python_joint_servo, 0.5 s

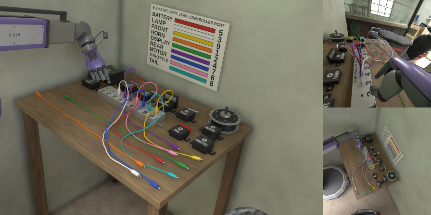R joints -28 78 147 -38 -96 155, 635 156 108, 40 -15 -90, -43 -90 -4, 6, tips 15 30 122, 16 65 123, 6 36 87, -8 31 79, -18 32 70. Torso joints 697. Base. Camera -42 -892 663, 61 63 -48, 75 -66 9
arm.servo_j([-0.496, 1.363, 0.147, -0.665, -1.673, 2.703])
arm.gripper.move(0.006)
arm.move_thumb(0.015, 0.030, 0.122)
arm.move_index(0.016, 0.065, 0.123)
arm.move_middle(0.006, 0.036, 0.087)
arm.move_ring(-0.008, 0.031, 0.079)
arm.move_little(-0.018, 0.032, 0.070)
torso.move(0.697)
base.move(0.000, 0.000, 0.000)

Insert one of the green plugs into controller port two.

arm.servo_j([-0.398, 1.447, 0.156, -0.139, -1.862, 2.716])
arm.move_middle(0.006, 0.036, 0.086)
arm.move_ring(-0.008, 0.031, 0.078)
